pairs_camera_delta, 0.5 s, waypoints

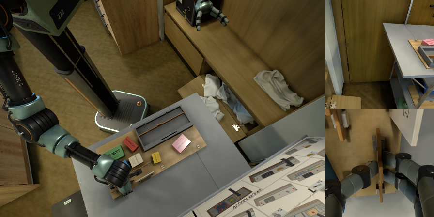R -171 347 730, -9 55 83, 48 75 -45, 0, tips 0 -8 145, 12 8 146, -12 8 146. L 246 -416 800, 32 93 -20, -94 29 -16, 126, tips 0 75 145, 12 -74 147, -12 -74 147. Base. Camera 830, -4 -40 -91

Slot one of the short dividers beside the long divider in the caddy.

R: position x=+4 y=-17 z=-18 rotation rx=+0.1 ry=+1.4 rz=+3.2 thumb thumb_x=+0 thumb_y=+15 thumb_z=-8 index index_x=+0 index_y=-12 index_z=-5 middle middle_x=+0 middle_y=-11 middle_z=-5 | L: position x=+0 y=-1 z=+1 rotation rx=+0.0 ry=+0.1 rz=+0.0 | base forward=+0 left=+0 turn_left=+0.0
